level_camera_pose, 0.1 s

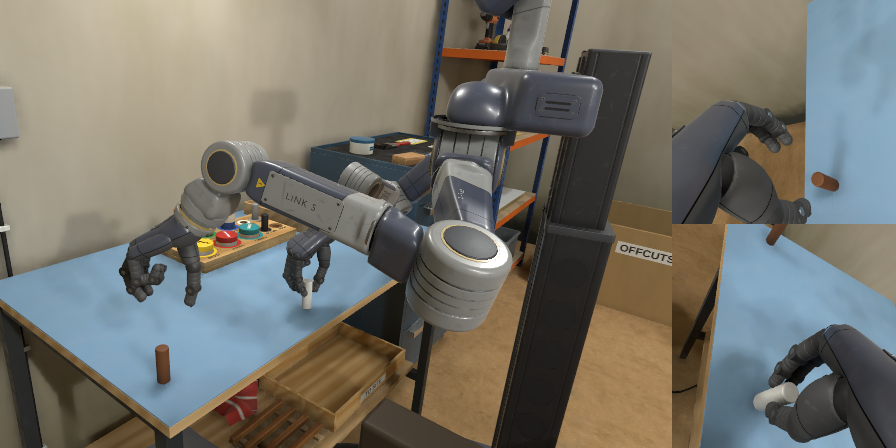R -28 447 868, 0 100 1, -88 0 -48, 12, tips 15 31 124, 23 58 125, 6 60 125, -10 43 56, -22 42 51. L -227 349 630, -1 100 0, 98 1 -18, 56, tips 15 -11 124, 24 -82 125, 7 -82 125, -10 -40 66, -21 -39 60. Base. Camera 501, 2 33 94, 100 -7 0
R493612467500600501412500452012t500500500i500500500m500500500r500500500l500500500 L443587407499600500598501482056t500500500i500500500m500500500r500500500l500500500 B500500500

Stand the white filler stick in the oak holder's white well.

R493608468500600500412500453000t500511497i499495499m500494497
